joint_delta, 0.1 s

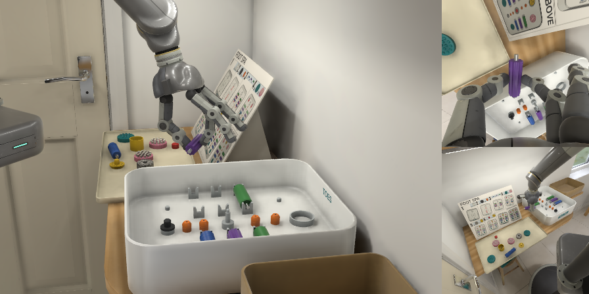R joints -56 16 -5 121 -23 35 35, 407 376 143, 27 10 -96, 90 33 29, 21, tips 0 -23 175, 30 106 171, 0 21 177, -30 94 176. Torso joints 758. Base. Camera 1129 -534 539, -55 77 -34, 81 58 0

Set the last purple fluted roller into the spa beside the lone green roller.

R612492534500561471306485t500509497i500497502m500488495r500500500 B500500500
